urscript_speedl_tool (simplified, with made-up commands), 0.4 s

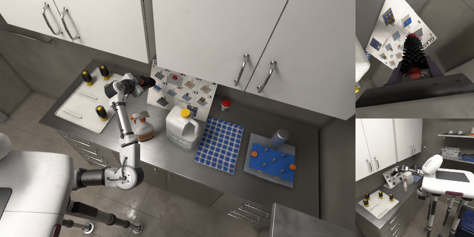R -148 790 716, 45 53 72, -61 -40 68, 55. Base. Camera 1124, 2 85 53, 100 -3 0

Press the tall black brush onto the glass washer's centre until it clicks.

speedl(in_tool([0.000, 0.000, 0.000, 0.00, 0.00, 0.00]), a=5)
rq_move(153)
set_base([0.021, -0.153, -0.157])
